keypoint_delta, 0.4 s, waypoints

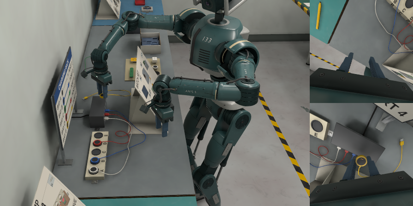R -254 975 1539, 0 100 -1, -67 0 74, 32. L 29 905 1162, -1 100 -1, -40 0 92, 48. Base. Camera 1951, 0 56 83, 100 0 0

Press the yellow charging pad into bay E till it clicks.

R513501480477500522523500476 L500500500500500500500500500 B500500500
